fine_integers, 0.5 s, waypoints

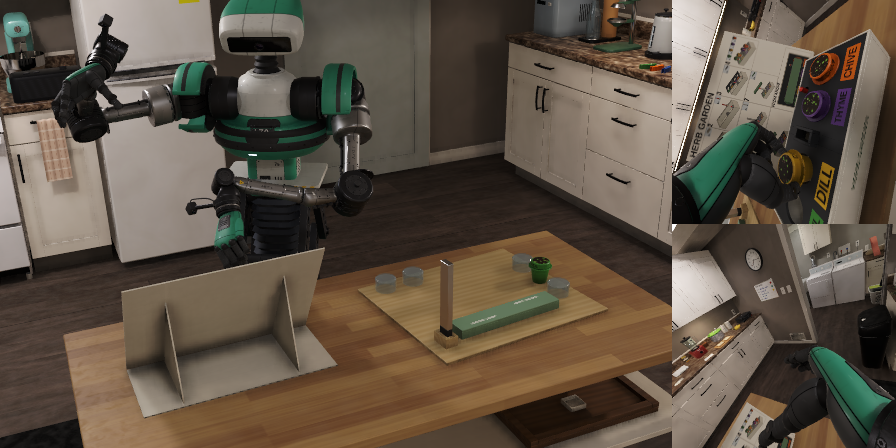R 557 -233 541, 68 51 -53, 59 -80 -2, 96, tips 15 -12 123, 21 106 124, 4 106 125, -13 107 122, -28 104 102. L 453 32 116, 5 41 -91, -100 9 -2, 27, tips 15 -17 125, 15 -73 126, 6 -45 63, -10 -42 56, -22 -42 51. Base. Camera 2175 525 983, -91 -14 -39, -13 99 -4
55744,-23257,54092,-23782,-7670,-13065,9600,1495,-1205,12306,2111,10567,12423,396,10635,12532,-1254,10671,12162,-2813,10438,10221,45307,3239,11581,-18925,20538,3893,2681,1477,-1726,12456,1507,-7344,12554,635,-4469,6280,-1042,-4207,5614,-2210,-4175,5076,0,0,0

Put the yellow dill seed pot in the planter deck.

55738,-23266,54103,-23775,-7665,-13070,9600,1492,-1200,12307,2112,10562,12425,393,10631,12533,-1256,10666,12164,-2814,10435,10224,45271,3170,9622,-18926,20552,3863,1179,1573,-3190,12242,1614,-5974,12266,637,-4474,6276,-1062,-4228,5602,-2150,-4180,5133,-2,5,1
